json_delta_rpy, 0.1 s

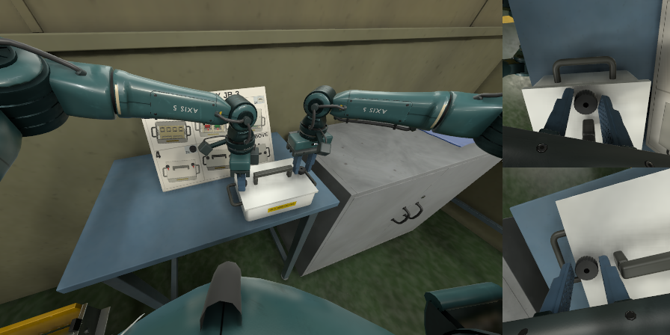R 487 -217 93, 0 0 -100, -15 99 0, 33. L 454 -24 90, 0 1 -100, 99 -12 0, 33. Base. Head -7 41. Camera 113 -10 445, 75 -9 -66, -12 -99 0

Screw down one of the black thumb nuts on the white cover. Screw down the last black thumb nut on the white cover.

{"right": {"position": {"x": -0.4, "y": -0.2, "z": 0.0}, "rotation": {"roll": 0.0, "pitch": 0.0, "yaw": 0.7}}}
